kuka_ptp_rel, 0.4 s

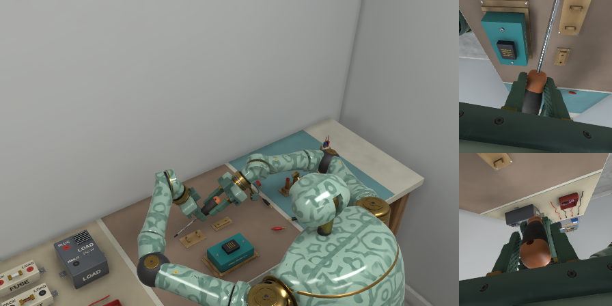R joints 96 33 -75 110 -113 56 -7, 533 34 201, 28 77 -58, -94 35 1, 43. L joints 104 30 -78 82 -96 103 91, 545 66 180, -18 -50 -85, 94 -35 0, 26. Torso joints 228. Base. Camera -365 853 1373, 56 -56 -61, -70 -72 2

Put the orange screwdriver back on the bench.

R: PTP_REL {A1 0.31, A2 1.18, A3 0.50, A4 0.82, A5 0.89, A6 0.46, A7 -0.54}
R: GRIP(57.6)
L: PTP_REL {A1 0.01, A2 -0.02, A3 0.01, A4 0.03, A5 -0.02, A6 -0.01, A7 0.06}
L: GRIP(0.0)
